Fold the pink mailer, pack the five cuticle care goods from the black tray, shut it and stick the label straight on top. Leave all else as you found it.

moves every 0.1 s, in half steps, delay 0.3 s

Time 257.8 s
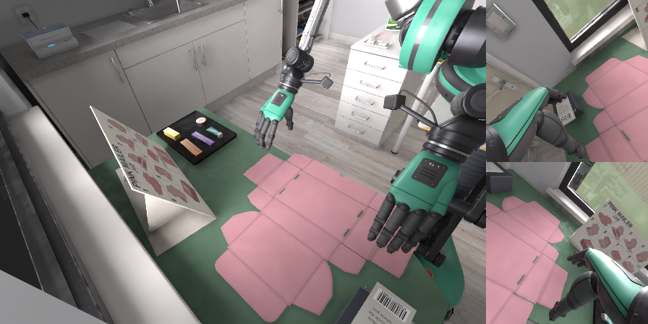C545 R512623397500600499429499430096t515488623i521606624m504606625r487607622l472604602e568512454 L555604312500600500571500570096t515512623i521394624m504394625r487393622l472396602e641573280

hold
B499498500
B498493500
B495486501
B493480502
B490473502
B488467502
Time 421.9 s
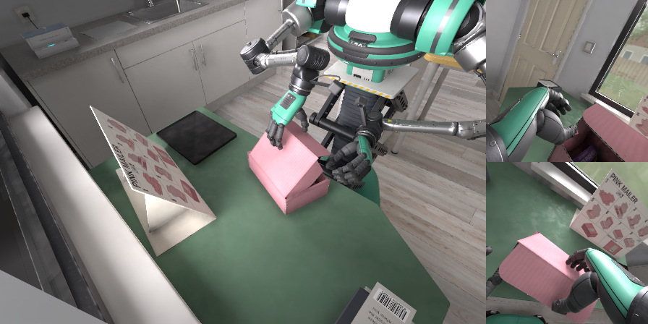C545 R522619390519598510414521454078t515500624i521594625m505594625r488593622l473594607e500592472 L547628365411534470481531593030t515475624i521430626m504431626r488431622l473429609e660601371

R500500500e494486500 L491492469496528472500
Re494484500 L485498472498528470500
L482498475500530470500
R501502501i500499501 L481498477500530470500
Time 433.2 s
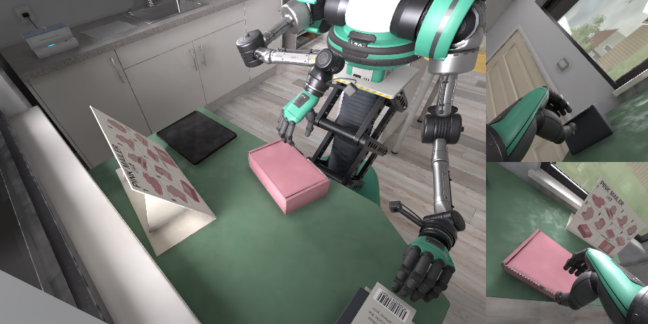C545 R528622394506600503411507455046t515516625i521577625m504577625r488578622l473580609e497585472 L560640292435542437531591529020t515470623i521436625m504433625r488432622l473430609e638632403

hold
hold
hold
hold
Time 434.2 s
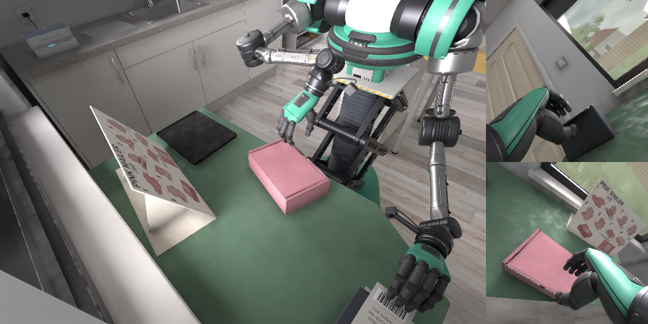C545 R528622394506600503411507455046t515516625i521577625m504577625r488578622l473580609e497585472 L557640289435542437531591529026t515474624i521433625m504433625r488432622l473430609e633631398

Lt500495500i500504500m500504500r499505500l500505500
hold
Lt500495500i500504500m500504500r500506500l500505500
Lt500496500i500504500m500504500r500506500l500505500
Lt500496500i500504500m500504500r500506500l500505500
Lt500496500i500504500m500504500r500506500l500505500
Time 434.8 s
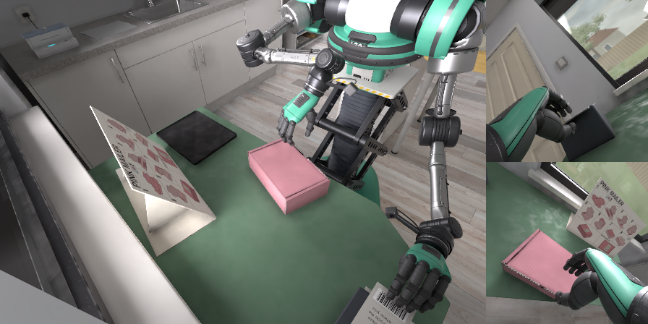C545 R528622394506600503411507455046t515516625i521577625m504577625r488578622l473580609e497585472 L557640289435542437531591529018t515470624i521437625m504437625r487436622l473434609e633630398

Lt500496500i500504500m500504500r500506500l500505500
Lt500496500i500504500m500504500r500506500l500505500
Lt500495500i500505500m500505500l500505500
Lt500495500i500505500m500505500l500504500
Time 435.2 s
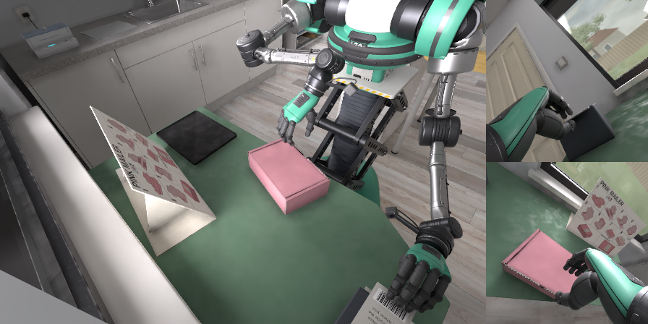C545 R528622394506600503411507455046t515516625i521577625m504577625r488578622l473580609e497585472 L557640289435542437531591529009t515465624i521441625m504441625r487444622l473441609e633630398

Li500505500m500505500
Lt500495498i500502499m500500499r501502499l500503500
Lt501490496i500503498m501501498r501503499
Lt501486494i500505497m501502498
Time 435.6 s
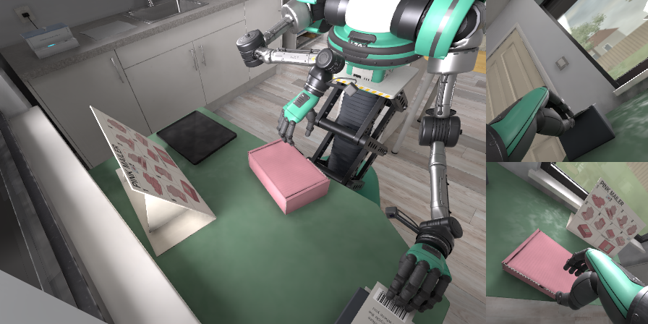C545 R528622394506600503411507455046t515516625i521577625m504577625r488578622l473580609e497585472 L557640289435542437531591529000t515462625i521446626m504447626r487448622l473447609e633631398

L500492500t501488495
L500474500501500501500t501488496i499506498m500504499
L500458500i499506498r500503498
L501446501t501490497r500503498
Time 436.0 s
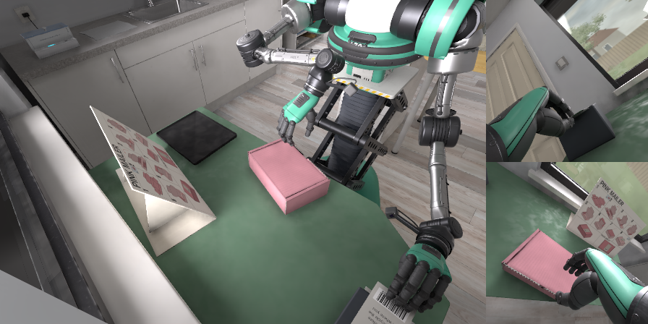C545 R528622394506600503411507455046t515516625i521577625m504577625r488578622l473580609e497585472 L557639289435542437531591529000t516459624i521446625m504446625r488448622l473449609e634630398

L504438501i500507497m500504498r500501499e538490486
L501432501e542484479
L500430500e543480475
L500432500
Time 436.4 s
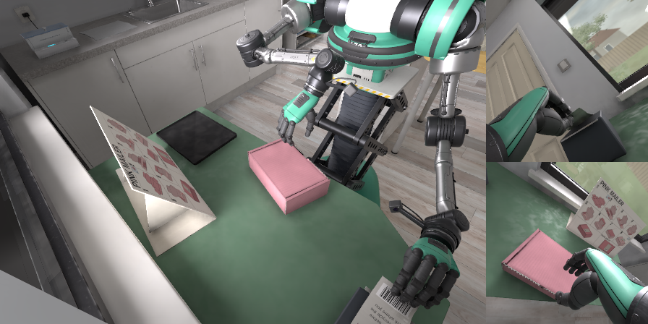C545 R528622394506600503411507455046t515516625i521577625m504577625r488578622l473580609e497585472 L557629288435543437531591530000t516457624i521446625m504447625r488451620l473449609e639629397

L500446500
L499472501
hold
hold
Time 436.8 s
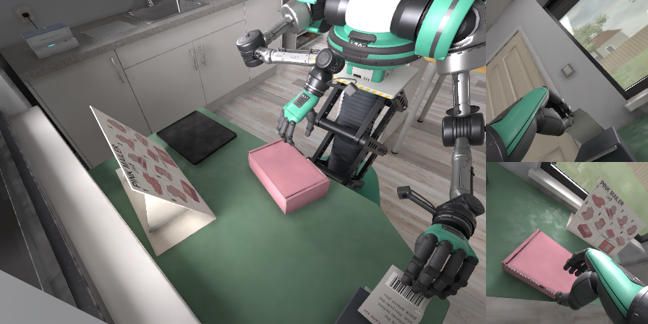C545 R528622394506600503411507455046t515516625i521577625m504577625r488578622l473580609e497585472 L558617288435543437530591530000t516458624i522446625m504447625r488451620l473449609e645626392

L500498500
R493498504499492501500t500505500i500495500m500495500r500495500l500495500 L491498522499502501500
R482500513499480501500 L475502562497506500500
R472500521496468502500t500505500i500496500m500495500r500495500l500496500 L461506595497510500500
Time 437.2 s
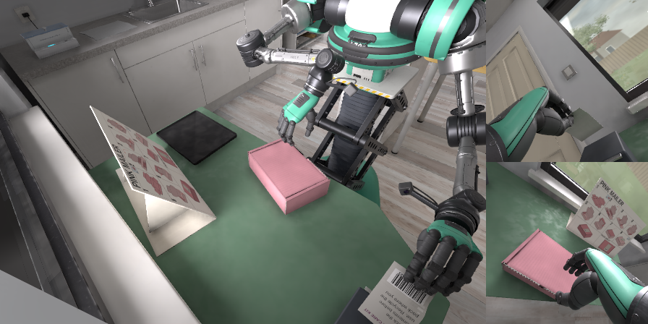C545 R528622394506600503411507455046t515516625i521577625m504577625r488578622l473580609e497585472 L557616288435543437530591530000t516458624i522446625m504447625r488451620l473449609e648625391

R468502522496464502500t500504500i500496500m500496500r499495500l500496500 L452504606497510500500
R468502522496462502500t500507499m500498500 L454504605499510501500
R470502521496464502500t500502500i500499500m500498500r500498500l500499500 L455504603499512501500
R470500521494464500500t500506499i500497500m500498500l500499500 L455506603499512501500
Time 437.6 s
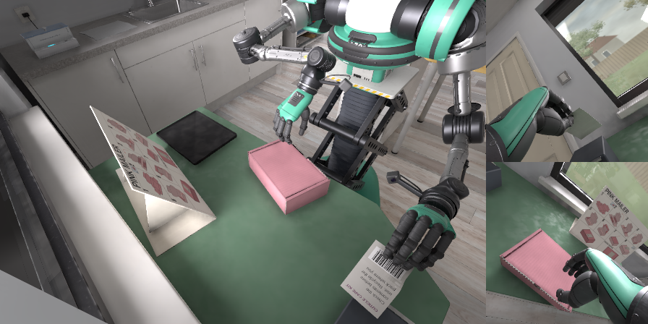C545 R523622397504600502421505439034t515522625i521571625m504571625r488572622l473574609e492584482 L551616305431541440532591527000t516458624i522446625m504447625r488451620l473449609e649628399

R470500521494464500500t500499500i500499500m500499500e479486569 L455506603497512500500
R470502521496464502500 L455506603497510500500
R467500521494464503500i500501500 L454504605499512501500
R470502521496464502500 L452504603499512501500
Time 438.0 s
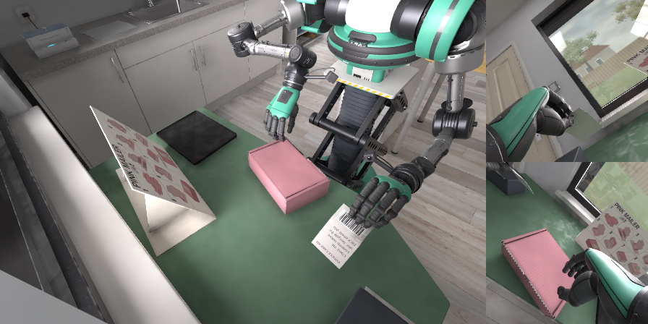C545 R518623400503600500437502422026t515527624i521568625m504569625r488570622l473572609e489584492 L543617323427540444532592524000t516458624i522446625m504447625r488451620l473449609e650631407

R467502521496464502500 L454504602499512501500
R470502521496462502500 L455506603500510500500
R467502521496462502500 L455506603500512500500e488504554
R470502521496464502500 L454506605497512500500e483502556
